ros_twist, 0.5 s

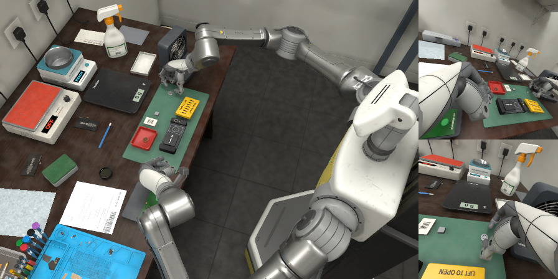R 759 -78 29, 4 34 -94, 99 -12 0, 16, tips 16 28 122, 17 74 123, 7 47 80, -11 44 71. L 581 228 116, 24 -78 -57, -96 -29 0, 0, tips 23 -48 87, 19 -52 135, 6 -47 80, -11 -44 71. Camera 191 632 1109, 26 -46 -85, -86 -51 1

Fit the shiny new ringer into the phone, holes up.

right_twist: {linear: {x: 0.003, y: 0.008, z: -0.031}, angular: {x: 0.00, y: 0.00, z: 0.00}}
right_gripper: {position: 0.017}
right_thumb: {thumb_x: 0.000, thumb_y: 0.000, thumb_z: 0.000}
right_index: {index_x: 0.000, index_y: 0.000, index_z: 0.000}
right_middle: {middle_x: 0.000, middle_y: 0.000, middle_z: 0.000}
right_ring: {ring_x: 0.000, ring_y: 0.000, ring_z: 0.000}
left_twist: {linear: {x: 0.000, y: 0.001, z: 0.000}, angular: {x: 0.00, y: 0.00, z: 0.00}}
left_gripper: {position: 0.000}
left_thumb: {thumb_x: 0.000, thumb_y: 0.000, thumb_z: 0.000}
left_index: {index_x: 0.000, index_y: 0.000, index_z: 0.000}
left_middle: {middle_x: 0.000, middle_y: 0.000, middle_z: 0.000}
left_ring: {ring_x: 0.000, ring_y: 0.000, ring_z: 0.000}
